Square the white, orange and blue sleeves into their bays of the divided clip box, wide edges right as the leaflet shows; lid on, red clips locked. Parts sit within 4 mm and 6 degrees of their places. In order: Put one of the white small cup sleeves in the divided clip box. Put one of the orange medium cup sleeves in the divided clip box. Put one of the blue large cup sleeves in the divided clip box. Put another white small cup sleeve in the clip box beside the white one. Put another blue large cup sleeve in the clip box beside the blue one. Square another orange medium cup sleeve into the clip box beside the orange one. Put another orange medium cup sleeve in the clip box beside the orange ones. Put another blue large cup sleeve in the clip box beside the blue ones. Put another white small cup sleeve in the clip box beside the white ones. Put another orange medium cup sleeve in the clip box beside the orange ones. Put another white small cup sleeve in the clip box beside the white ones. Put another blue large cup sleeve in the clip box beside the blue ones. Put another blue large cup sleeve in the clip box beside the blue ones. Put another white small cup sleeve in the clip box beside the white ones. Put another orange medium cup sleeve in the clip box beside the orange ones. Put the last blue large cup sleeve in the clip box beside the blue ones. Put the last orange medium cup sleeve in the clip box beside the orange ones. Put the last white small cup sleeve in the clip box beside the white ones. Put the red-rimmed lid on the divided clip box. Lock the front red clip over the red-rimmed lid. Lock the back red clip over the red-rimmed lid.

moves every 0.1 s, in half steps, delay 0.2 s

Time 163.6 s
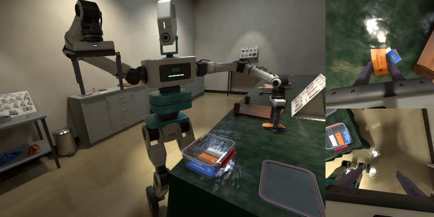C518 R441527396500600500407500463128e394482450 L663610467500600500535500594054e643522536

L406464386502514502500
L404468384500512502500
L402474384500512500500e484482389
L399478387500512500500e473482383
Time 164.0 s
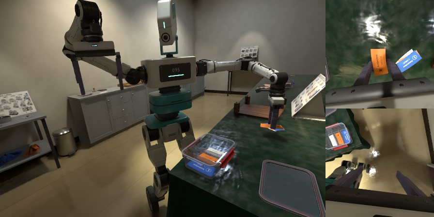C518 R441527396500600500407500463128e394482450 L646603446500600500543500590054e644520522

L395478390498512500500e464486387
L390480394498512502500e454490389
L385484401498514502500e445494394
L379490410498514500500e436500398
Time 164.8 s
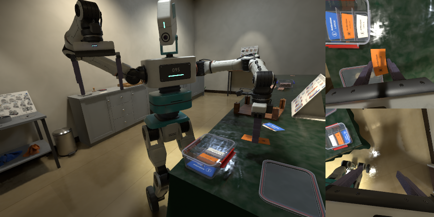C518 R441527396500600500407500463128e394482450 L591595400501600501560499580054e619515468

L350504498498512502500
L356504517500512500500
L385504527500510500500
L419506529500508502500
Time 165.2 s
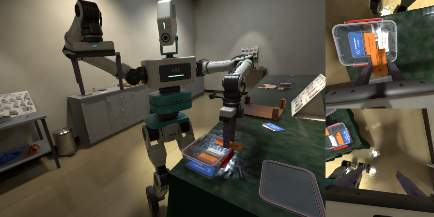C518 R441527395500600500407500463128e394482450 L562595398500600500566500575054e607515459

L458504518
hold
L500500500
L500500500
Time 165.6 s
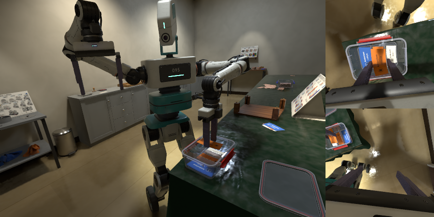C518 R441527396500600500407500463128e394482450 L547596403500600500570500572054e600516455

hold
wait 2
L500540500500500500506e493514495
L498578498e491534494
L498574500500502500500e491534494
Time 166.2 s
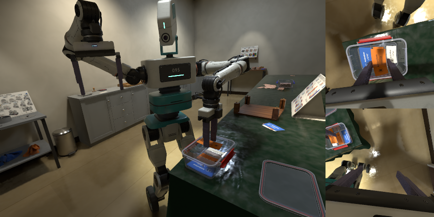C518 R441527396500600500407500463128e394482450 L547596403500600500570500572054e600516455

L500544500e494526497
L500518500e500512500
L500506500
hold
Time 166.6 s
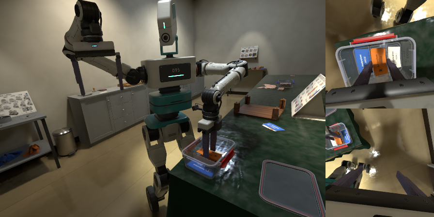C518 R441527396500600500407500463128e394482450 L547611403500600500570500571055e598523454

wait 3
L500500500500500500510
L500500500500500500503
hold
hold
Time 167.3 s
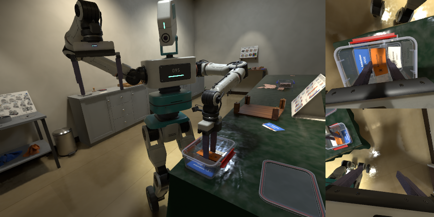C518 R441527396500600500407500463128e394482450 L547611403500600500570500571055e598523454

hold
hold
hold
hold
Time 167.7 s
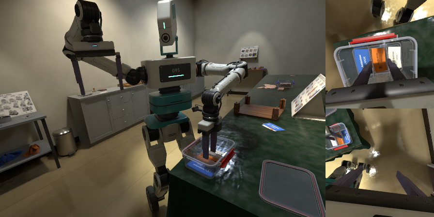C518 R441527396500600500407500463128e394482450 L547611403500600500570500571058e598523454

hold
L500482500
L500458500
L500436500
L506426503500496500506
L540448524500480500500e542460524
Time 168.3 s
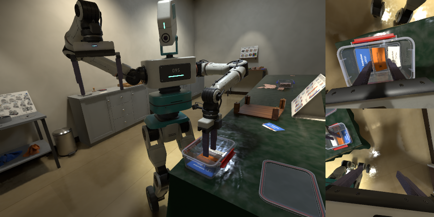C518 R441527396500600500407500463128e394482450 L547605403500600500570500571058e599519455

L581478546500464500500
L608496561502454500500
L618502567502450500500
L621506570502446500500e589492588
